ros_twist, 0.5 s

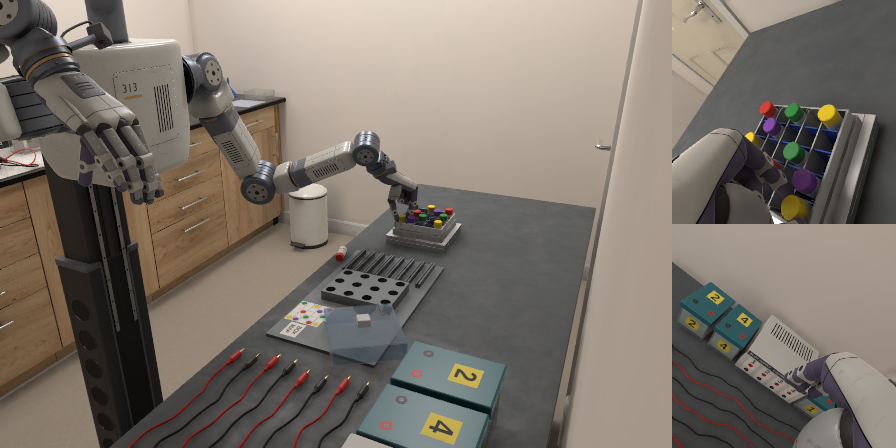R 444 -375 422, 0 0 -100, 100 0 0, 96, tips 15 -12 123, 21 106 124, 4 106 125, -13 107 122, -28 104 102. L 509 496 80, 0 0 -100, -65 -76 0, 10, tips 15 -28 124, 16 -61 126, 6 -45 63, -10 -42 56, -22 -41 51. Base. Camera 985 -832 632, -42 82 -38, 89 45 -1

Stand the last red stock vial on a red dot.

right_twist: {linear: {x: 0.000, y: 0.000, z: 0.000}, angular: {x: 0.00, y: 0.00, z: 0.00}}
right_gripper: {position: 0.096}
right_thumb: {thumb_x: 0.000, thumb_y: 0.000, thumb_z: 0.000}
right_index: {index_x: 0.000, index_y: 0.000, index_z: 0.000}
right_middle: {middle_x: 0.000, middle_y: 0.000, middle_z: 0.000}
right_ring: {ring_x: 0.000, ring_y: 0.000, ring_z: 0.000}
right_little: {little_x: 0.000, little_y: 0.000, little_z: 0.000}
left_twist: {linear: {x: -0.018, y: -0.023, z: 0.051}, angular: {x: -0.04, y: -0.06, z: 0.16}}
left_gripper: {position: 0.030}
left_thumb: {thumb_x: 0.000, thumb_y: 0.035, thumb_z: 0.000}
left_index: {index_x: -0.002, index_y: -0.041, index_z: 0.000}
left_middle: {middle_x: 0.000, middle_y: 0.003, middle_z: 0.012}
left_ring: {ring_x: 0.000, ring_y: 0.002, ring_z: 0.008}
left_little: {little_x: -0.001, little_y: 0.001, little_z: 0.006}
cmd_vel: {linear: {x: 0.000, y: 0.000}, angular: {z: 0.000}}
